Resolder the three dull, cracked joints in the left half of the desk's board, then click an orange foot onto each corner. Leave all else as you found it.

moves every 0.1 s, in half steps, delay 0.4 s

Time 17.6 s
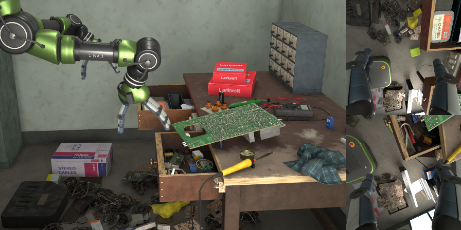C520 R478623566521597515596482481126t500425646i512574647m488574647e399549548 L422623726516598515599485495126t500575645i512426647m488426647e356553644

R498498499 L498498499
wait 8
R499500497501498498500t500501500i500499500m500499500 L498500499502502501500t500499500i500501500m500501500
R504496495501492492500t500509500i500491500m500491500 L502500501506508502500t500491500i500509500m500509500
R512492492501484481500t500512500i500488500m500488500 L506502500512520507500t500488500i500512500m500512500
R521482484498470465500t500511500i500489500m500489500 L515502501523536513500t500489500i500511500m500511500
R528472476497456452500t500510499i500490499m500490499 L521502501533552519500t500489500i500511500m500511500
R528460470491444443500t500511500i500489500m500489500 L529500502541562522500t500489500i500511500m500511500
R525452467488436442500t500511500i500489500m500489500 L534498500545570523500t500489500i500511500m500511500
R518444464481432444500t500512500i500488500m500488500 L539494498545574523500t500489500i500511500m500511500
R510438463476430446500t500511500i500489500m500489500 L543492495543578523500t500489497i500511496m500511496
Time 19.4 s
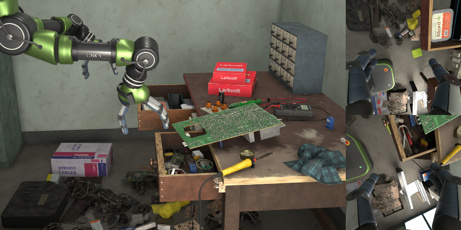C520 R481621565531593518595471491107t500438646i512561647m488561647e394550547 L423624727514597521598490482107t500563646i512439647m488439647e356553645

R500434461468428449500t500511500i500489500m500489500 L548490492544578521500t500489493i500511492m500511492
R491432460463428452500t500511500i500488500m500488500 L552490487542580520500t500488487i500513486m500513486
R482430457456428458500t500512500i500488500m500488500 L555488484540580519500t500488486i500512487m500512487
R475428454452430463500t500512500i500488500m500488500 L557486479540580519500t500489490i500511491m500511491
R468426449446432467500t500503499i500497499m500497499 L557486472538582519500t500489495i500510496m500510496
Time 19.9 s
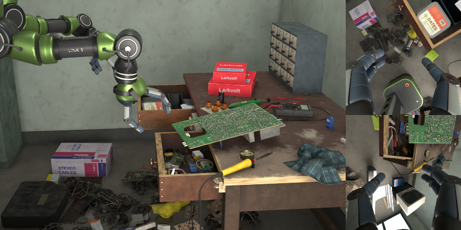C520 R486611558554579529572439534073t500455646i512544647m488544647e381553546 L431623727515589543577517439072t500545644i512456645m488456645e356553648

R462426447440432471500t500513497i500490498m500490498 L558488464539582517500t500490498i500511499m500511499
R458424441436436476500t500503500i500498500m500498500 L559488458536582518500t500493500i500505500m500505500
R453424437432440481500t500513497i500490498m500490498 L558488454534584517500t500495498i500504499m500504499
R450422434431444485500t500499501i500500501m500500501 L556490448532584516500t500498500i500503500m500503500
R449426436431450489500t500507498i500494499m500494499 L553492443532584518500t500496500i500505500m500505500
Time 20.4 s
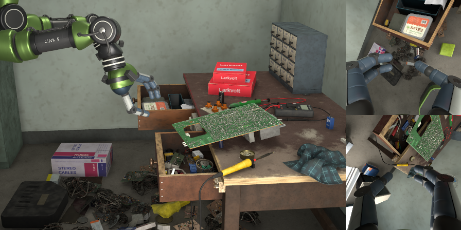C520 R483598551559573534531441575045t500469646i512530647m488530647e369554546 L441621725529579554537543417040t500529630i512473631m488473631e357553651

R457436445443462493500t500495502i500503501m500503501 L552492436530584518500
R467452458455472496500i500502501m500502501 L548494430529586519500t500497499i500502499m500502499
R480470473 L543496426527586519500t500490495i500507497m500507497
R488484487 L537498424527586519500t500498500i500502500m500502500
L532500422526586521500t500495498i500504499m500504499
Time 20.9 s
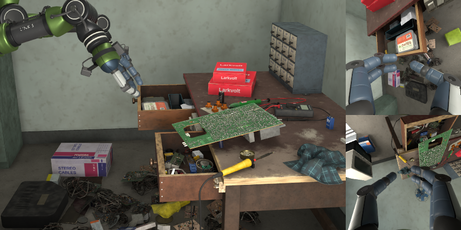C520 R474584538556579524488480597030t500477644i512524646m488524646e356553546 L453619715551571549483564425023t500521629i512481630m488481630e358553653

L527500418524586522500t500504503i500497502m500497502
L518502417524586522500
L512504417523586524500
L504504416522586526500
L499504418522586527500
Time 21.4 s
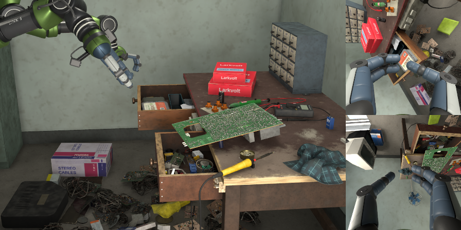C520 R470577533555582514476499597036t500473646i512526647m488526647e351552547 L463618699565571525436570468011t500514627i512486629m488486629e360554655

L490504419519584529500
L485504422519584529500
L477502425518584530500
L471500429520584533500
L465498433519584535500
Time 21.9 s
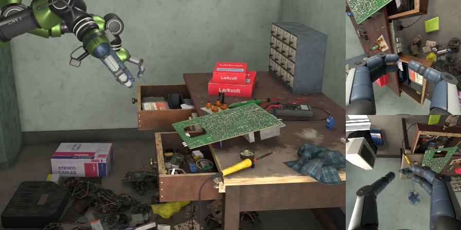C520 R470577533555582514476499597036t500473646i512526647m488526647e351552547 L465619683561579502422560517017t500517629i512483630m488483630e362554656

L463496439521582536500
L460494447518578537500
L459490455518572537500
L464490465514560531500
L471490474510544523500
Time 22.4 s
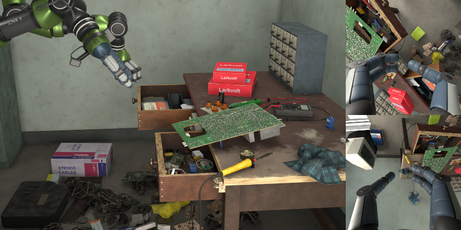C520 R470577533555582514476499597036t500473646i512526647m488526647e351552547 L460620668538591484436538566017t500517629i512483631m488483630e365554656

L482494485508526514500
hold
L494498498501506503500
hold
hold
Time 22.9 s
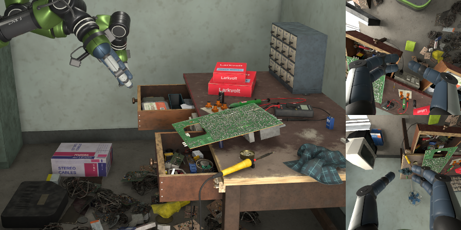C520 R470577533555582514476499597036t500473646i512526647m488526647e351552547 L453619659508598484468518593017t500517629i512483631m488483630e368553656

hold
hold
hold
L498498499
R496498500
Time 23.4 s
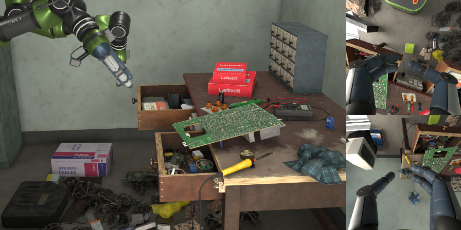C520 R470577533555582514476499597036t500473646i512526647m488526647e351552547 L452618658504599485473516595017t500517629i512483631m488483630e368553655

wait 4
B504501500
B512502500
B521503499
B528504499
B536505499
B543506498
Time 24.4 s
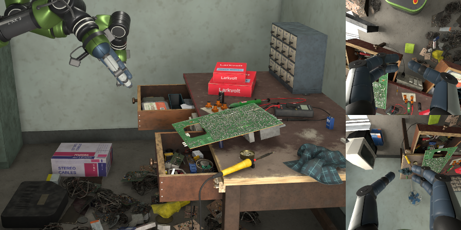C520 R470577533556582515476499597036t500473646i512526647m488526647e353552547 L452618658505599485473516595017t500517629i512483631m488483630e370553656

B548507498
B552508498
B555508498
B558508498
B559509498
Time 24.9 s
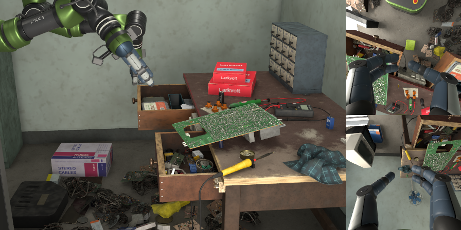C520 R486577536556582514476499597036t500473646i512526647m488526647e368552550 L469618661504599485473516595017t500517629i512483631m488483630e385553659

B559509498
B558508498
L496498500 B556508498
B551508498
B546507498
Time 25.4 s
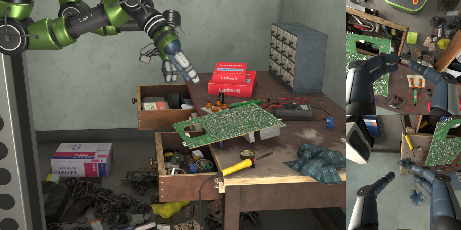C520 R516577541556582514477499597036t500473646i512526647m488526647e397552557 L500618667504599485474516595017t500517629i512483631m488483630e416553665

B541506498
B534505498
B526504499
B518502500
B510501500
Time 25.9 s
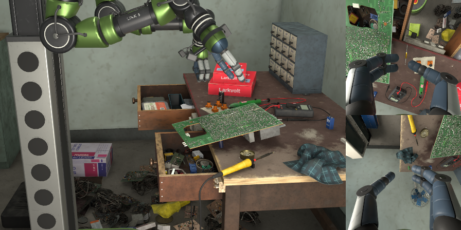C520 R545577546555582513478499597036t500473646i512526647m488526647e426552563 L529619672504599485475516595017t500517629i512483631m488483630e445553671

hold
hold
hold
hold
hold
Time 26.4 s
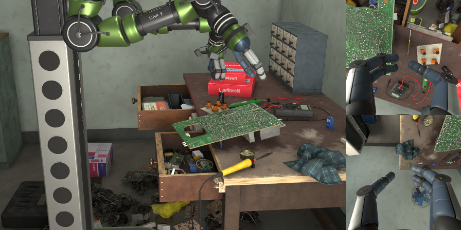C520 R558577548556582513478499598036t500473646i512526647m488526647e438552565 L542619674504599485475516596017t500517629i512483631m488483630e458553673

L502502501
R498506499e500508500 L498506499e500508500
R496520500e500522500 L496520500e498522499
R494538500e498538499 L496538500e500538500
R496556500e498550499 L496554500e502550501
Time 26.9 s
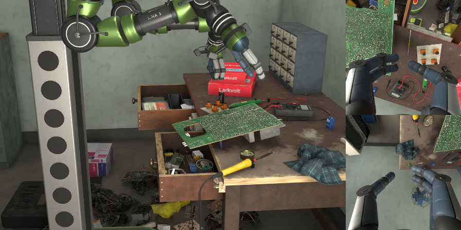C520 R557577548556582513478499598036t500473646i512526647m488526647e439552565 L542618674504599485475516596017t500517629i512483631m488483630e458553673

R498566499e498556499 L498566499e503556499
R500568500e498558499 L500566500e503558499
R500560500e500558500 L500562500e502558501
R497556501e500558500 L498556499e500558500
R496554500e500558500 L497556501e500558500
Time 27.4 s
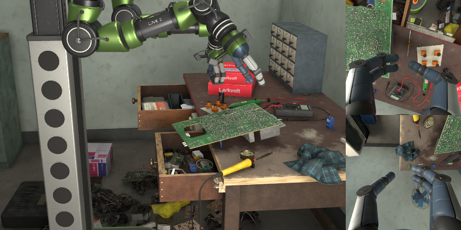C520 R557582548556582513478499598036t500473646i512526647m488526647e438556565 L542624674504599485475516596017t500517629i512483631m488483631e458558673

R496556500e500558500 L497556501e500558500
R498550499e502558501 L497550501e500558500
R498538499e504552500 L498538499e500552500
hold
hold
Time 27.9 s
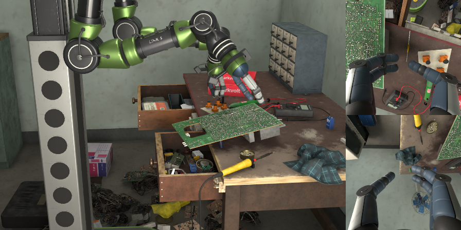C520 R557595548556582513478499598036t500473646i512526647m488526647e438568565 L542636674504599485475516596017t500517629i512483631m488483630e458570673

hold
hold
L499514502
L500528500500498500500
L502544501
